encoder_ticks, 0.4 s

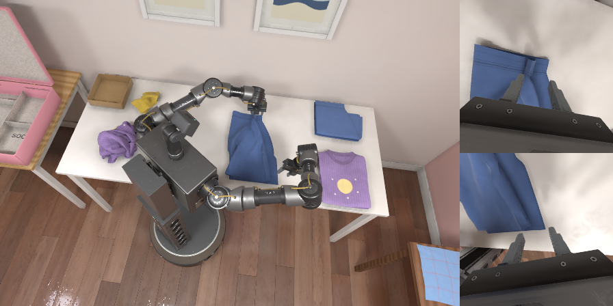R joints 113 50 -120 99 -72 33 -78, 479 -345 901, -20 28 -94, 56 -75 -35, 50. L joints 105 -10 -122 51 -68 19 11, 681 34 897, 25 8 -97, 59 -80 9, 50. Torso joints 644. Base. Camera -252 -567 2344, 37 31 -88, 70 -71 4
3335,2613,685,3173,1232,2419,1163,50,3244,1930,654,2629,1272,2261,2170,50,644,0,0,2048

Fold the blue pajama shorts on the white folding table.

3346,2612,674,3218,1253,2389,1203,26,3242,1935,654,2632,1275,2257,2169,40,643,0,0,2048
